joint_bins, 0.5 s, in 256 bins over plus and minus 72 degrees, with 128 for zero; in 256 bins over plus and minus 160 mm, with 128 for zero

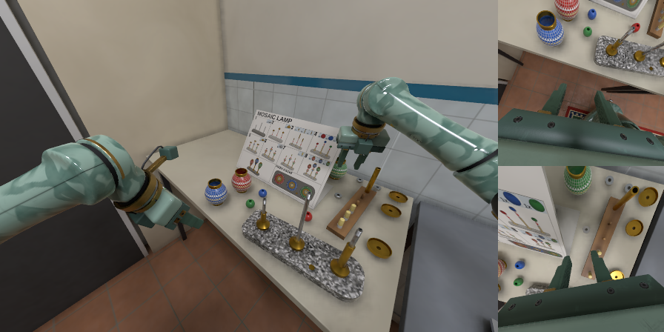R joints 99 51 -62 83 121 -134 -80, 614 -386 189, 21 -11 -97, -41 -91 1, 37. L joints 90 40 -61 125 108 -105 -114, 495 88 161, 34 -36 -87, -73 -69 1, 54. Torso joints 207. Base. Head -8 32. Camera 215 -12 461, 84 -12 -53, -14 -99 0

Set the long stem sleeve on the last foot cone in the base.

118 133 146 100 98 148 78 85 128 128 128 128 128 128 128 124 128 128 128 128 128 128
